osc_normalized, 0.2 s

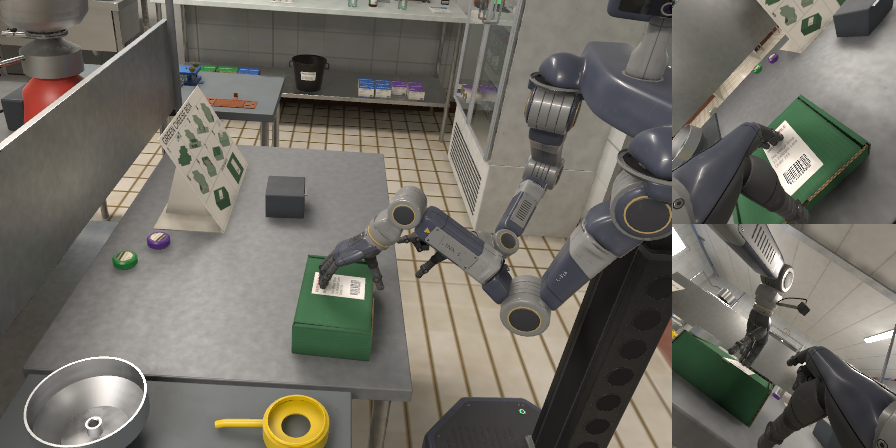R 376 -91 94, 86 13 -50, 49 8 87, 74, tips 15 -14 122, 15 106 123, 6 44 75, -10 40 66, -21 40 59. L 517 12 97, -9 1 -100, -95 29 9, 96, tips 15 12 123, 21 -106 124, 4 -106 126, -13 -107 122, -28 -105 102. Base. Camera 628 972 840, -6 -85 -53, -100 3 6

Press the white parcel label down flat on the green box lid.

[-0.020, -0.043, 0.035, 0.000, 0.000, 0.000, -0.51, 0.000, 0.000, 0.000, 0.000, 0.000, 0.000, 0.000, 0.000, 0.000, 0.000, 0.000, 0.000, 0.000, 0.000, 0.000, 0.037, -0.009, 0.004, 0.000, 0.000, 0.000, -1.00, 0.000, 0.000, 0.000, 0.000, 0.000, 0.000, -0.001, -0.007, -0.001, 0.000, 0.000, 0.000, 0.000, 0.000, 0.000, 0.000, 0.000, 0.000]
